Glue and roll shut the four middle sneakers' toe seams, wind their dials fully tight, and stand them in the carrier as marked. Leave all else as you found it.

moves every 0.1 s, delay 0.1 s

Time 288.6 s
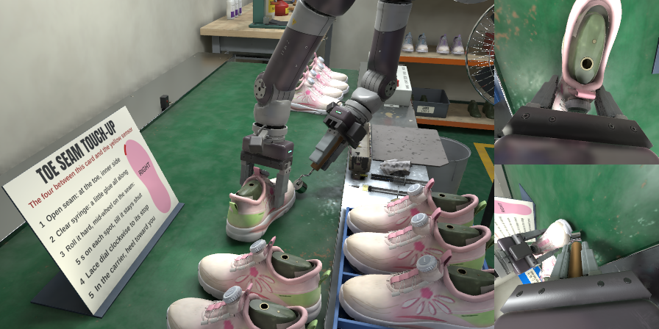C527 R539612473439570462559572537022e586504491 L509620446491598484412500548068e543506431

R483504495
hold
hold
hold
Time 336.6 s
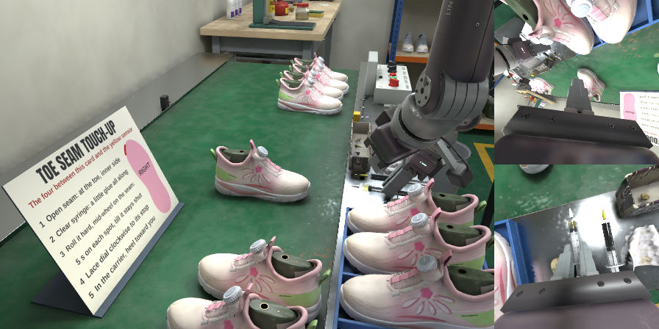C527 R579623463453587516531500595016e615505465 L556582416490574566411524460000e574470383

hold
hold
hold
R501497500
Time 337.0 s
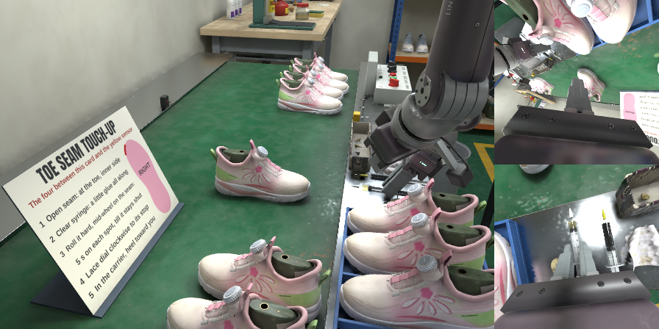C527 R579623463453587516531500595016e615505465 L556582416490574566411524460000e574470383

R501493501
R501484501
R501477501
R501474501
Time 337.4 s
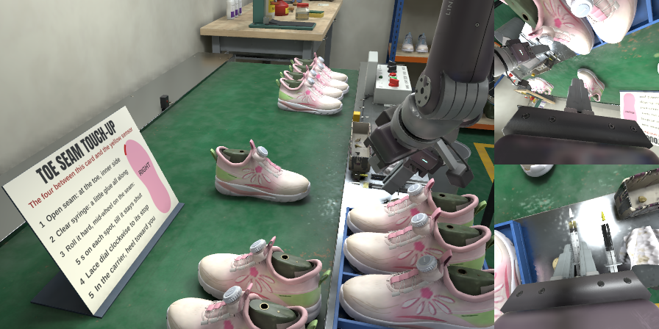C527 R579619463453587515531500595016e616499466 L556582416490574566411524460000e574470383

R501476501
R500484501
hold
hold
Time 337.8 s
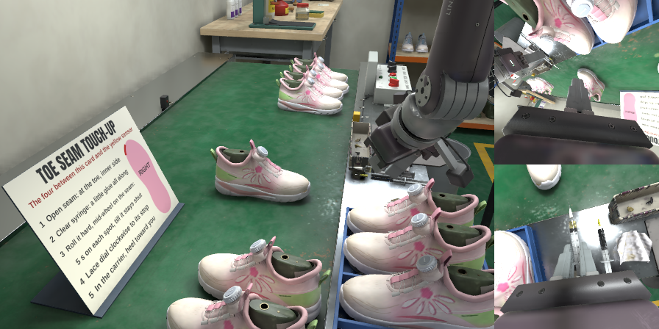C527 R579611463453587516531500595016e616493466 L556582416490574566411524460000e574470383

hold
R498498503501502500500
R495496506502504499500
R490493509504508497500
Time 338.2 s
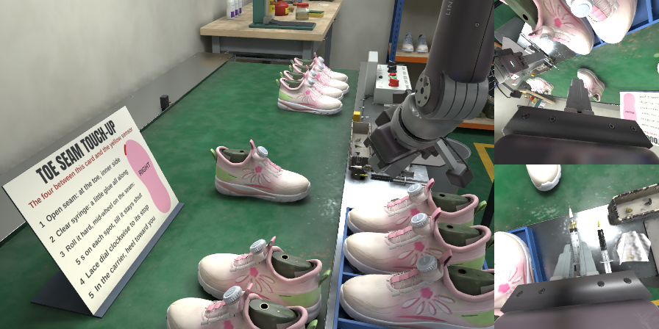C527 R578610463453587517533499594016e615493466 L556582416490574566411524460000e574470383

R488492512506511495500 L502499502
R488492512506512493500 L503499503
R490492511504513491500 L505499505
R493492508502513489500 L507498508
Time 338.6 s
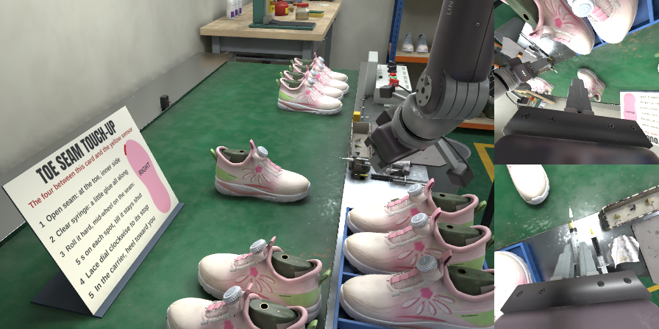C527 R573607468465589530546489588016e605489463 L556582417490574566411524460000e574470383

R495492503499512488500 L508498510
R496493498496511487500 L509499510
R496493493493510487500 L509499510
R494493487490509487500 L508498510
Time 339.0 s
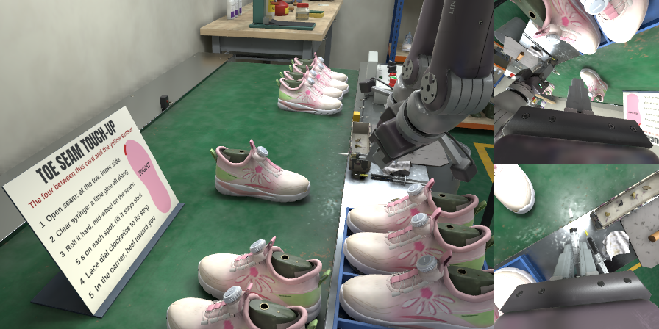C527 R570605468487594532558481579016e594484464 L559581420490574566412523460000e574469385

R491491482487508488500 L509498510
R488489478484507490500 L509499511
R484487474481506492500 L509499511
R479485472479505494500 L509498510
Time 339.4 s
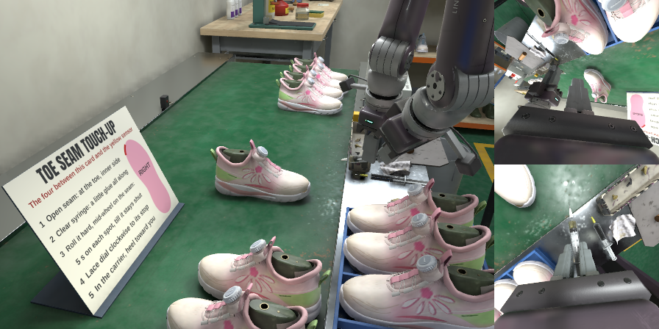C527 R566601460505599514564486576016e587480469 L562581424490574566412523460000e573468388

R475484471478504496500 L509498510
R475490476481503498500 L508499511
R478498483485503500500 L507501511
R485509492491502501500 L504506512
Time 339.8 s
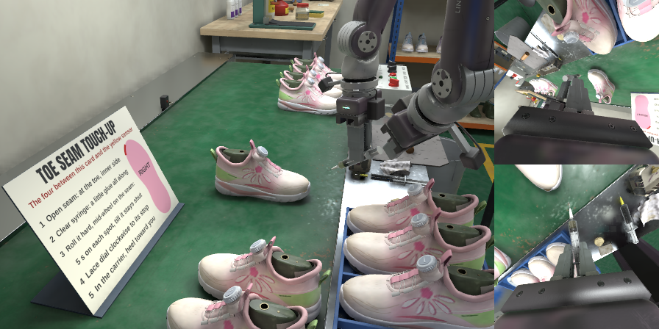C527 R556596449511598486567504574016e583482475 L565581428490575566412523460000e573468390

R491518499 L501511514
R495519501 L498515515
R497514502 L497518516
R499508502 L496518515
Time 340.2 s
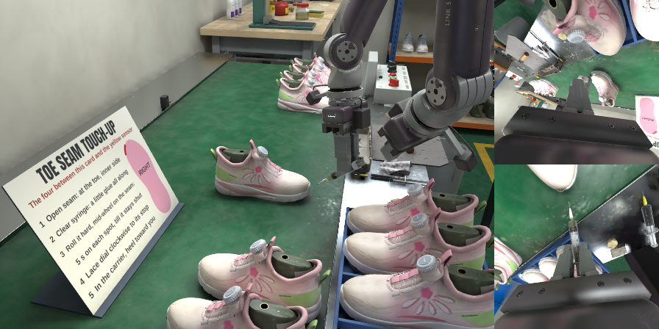C527 R551603447510598480568508573016e581489475 L565587434490574566412523460000e568475395

R500503502 L496517514500500500500
L498513511
R501499501 L499508507
hold
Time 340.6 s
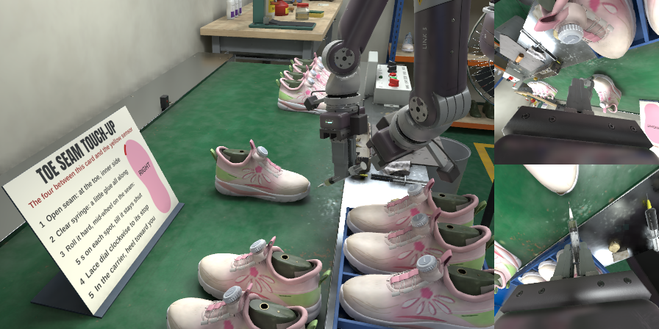C527 R551604448509598480568508573016e580490476 L563593439490574566412524460000e565481400

L501500501
hold
hold
R499500502 L499500502
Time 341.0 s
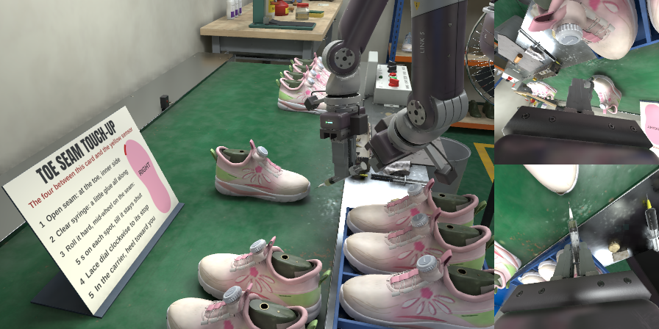C527 R551604448509598480568508573016e580490476 L563594439490574566412524460000e565481400

R497501503 L496501503
R495501503 L495501504
R496501503 L496501504
R498500503 L498500502
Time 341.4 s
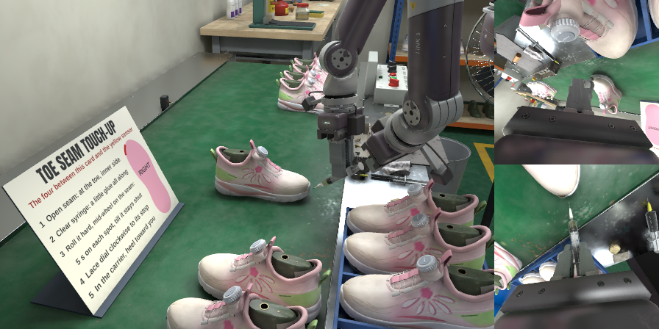C527 R549605448510598480568508573016e579492476 L561595440490574566412524460000e564482401

L500499501
R501499500
hold
hold
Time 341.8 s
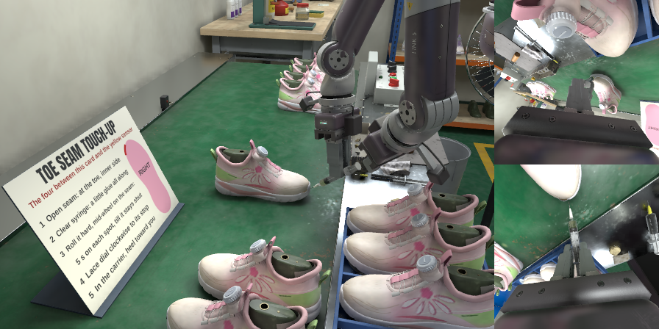C527 R549605449509598480568508573016e579492476 L561595440490574566412524460000e564482401

R501499501
L501500502
R500500502 L502500504
R499500503 L502500506
